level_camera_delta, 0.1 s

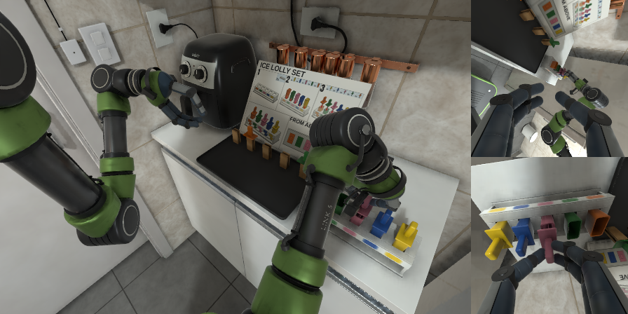R 263 433 316, 28 91 31, -70 -3 71, 6, tips 0 -12 145, 12 11 146, -12 11 146. L -122 285 490, 76 60 -24, 59 -80 -12, 17, tips 0 18 145, 12 -17 147, -12 -17 147. Base. Camera 1489, -6 66 75, 100 9 0

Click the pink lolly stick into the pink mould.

R500515500500500500494t500521489i500483492m500483492 L500500500500500500499t500500500i500501500m500500500 B500500500
